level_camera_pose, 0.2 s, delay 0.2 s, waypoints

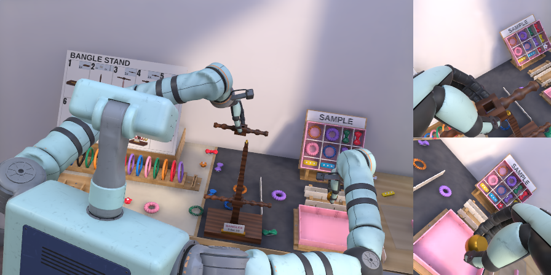R 426 867 1117, 0 100 0, 14 0 99, 21, tips 13 23 105, 18 56 105, 4 56 105. L 154 706 1186, 37 92 -10, -13 -5 -99, 26, tips 12 -19 104, 18 -58 105, 3 -58 105. Base. Camera 1801, 5 53 84, 100 -9 0
R607717529500600500514500599021t500500500i500500500m500500500 L539676546537592490487495401026t500500500i500500500m500500500 B500500500

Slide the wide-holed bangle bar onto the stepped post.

R606717529500600500514500599006t501516496i500491497m500495498 L544679546538592492487496401012t502477493i499516495m500507497
